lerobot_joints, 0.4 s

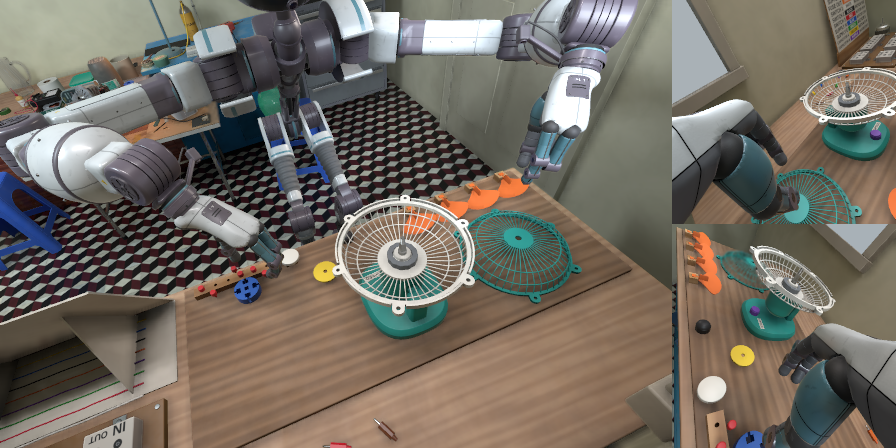R joints 138 71 -94 116 97 -58 -2, 687 -264 935, 1 -1 -100, 68 74 0, 72, tips 22 12 153, 33 105 155, 9 104 154. L joints 115 62 -57 100 96 -69 7, 783 275 1026, -1 -25 -97, -83 54 -12, 19, tips 21 -31 153, 22 -86 155, 9 -54 93. Torso joints 272. Base. Camera 1143 -180 1454, -67 14 -73, 35 93 -13
{"right_j1.pos": 138.3, "right_j2.pos": 70.6, "right_j3.pos": -93.8, "right_j4.pos": 116.2, "right_j5.pos": 97.4, "right_j6.pos": -57.8, "right_j7.pos": -2.1, "right_grip.pos": 61, "right_thumb_x.pos": 21.6, "right_thumb_y.pos": 11.6, "right_thumb_z.pos": 153.1, "right_index_x.pos": 33.4, "right_index_y.pos": 104.6, "right_index_z.pos": 154.8, "right_middle_x.pos": 9.1, "right_middle_y.pos": 104.3, "right_middle_z.pos": 154.4, "left_j1.pos": 114.8, "left_j2.pos": 61.7, "left_j3.pos": -56.7, "left_j4.pos": 99.7, "left_j5.pos": 96.5, "left_j6.pos": -68.6, "left_j7.pos": 6.6, "left_grip.pos": 16, "left_thumb_x.pos": 21.1, "left_thumb_y.pos": -30.7, "left_thumb_z.pos": 153.4, "left_index_x.pos": 22.3, "left_index_y.pos": -85.7, "left_index_z.pos": 155.2, "left_middle_x.pos": 8.8, "left_middle_y.pos": -54.2, "left_middle_z.pos": 93.2, "t1.pos": 272.2, "forward.pos": 0.0, "left.pos": 0.0, "turn_left.pos": 0.0}

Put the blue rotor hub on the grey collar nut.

{"right_j1.pos": 132.6, "right_j2.pos": 72.4, "right_j3.pos": -93.5, "right_j4.pos": 109.0, "right_j5.pos": 116.0, "right_j6.pos": -62.4, "right_j7.pos": -41.7, "right_grip.pos": 61, "right_thumb_x.pos": 21.5, "right_thumb_y.pos": 11.0, "right_thumb_z.pos": 153.1, "right_index_x.pos": 33.4, "right_index_y.pos": 104.4, "right_index_z.pos": 154.8, "right_middle_x.pos": 9.1, "right_middle_y.pos": 103.8, "right_middle_z.pos": 154.3, "left_j1.pos": 116.2, "left_j2.pos": 63.4, "left_j3.pos": -54.1, "left_j4.pos": 98.7, "left_j5.pos": 98.2, "left_j6.pos": -71.0, "left_j7.pos": -8.6, "left_grip.pos": 16, "left_thumb_x.pos": 21.2, "left_thumb_y.pos": -30.8, "left_thumb_z.pos": 153.4, "left_index_x.pos": 21.9, "left_index_y.pos": -85.9, "left_index_z.pos": 155.2, "left_middle_x.pos": 8.7, "left_middle_y.pos": -54.2, "left_middle_z.pos": 93.3, "t1.pos": 270.4, "forward.pos": 0.0, "left.pos": 0.1, "turn_left.pos": 0.0}
